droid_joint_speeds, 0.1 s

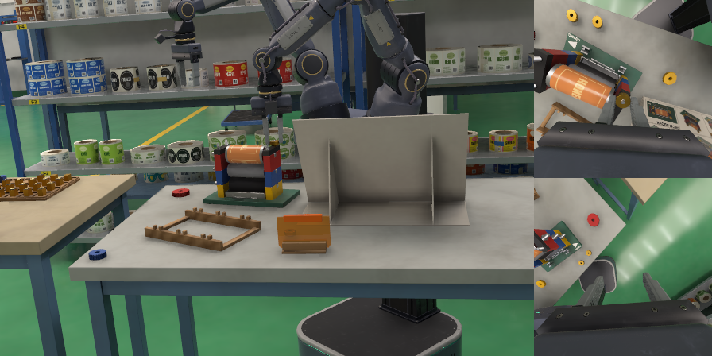R joints 33 13 24 90 -26 76 -4, 427 -374 322, 0 0 -100, 0 -100 0, 70. L joints -16 41 18 104 -38 54 -71, 413 22 177, 0 1 -100, -78 63 1, 26. Torso joints 595. Base. Camera 1567 1494 565, -58 -77 -26, -78 62 -8

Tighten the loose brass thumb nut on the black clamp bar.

[0.00, -0.01, 0.00, 0.00, 0.00, 0.00, 0.00, 0.36, 0.13, 0.00, 0.20, 0.04, -0.17, 0.04, -0.79, 1.00, 0.000, 0.000, 0.000, 0.00]
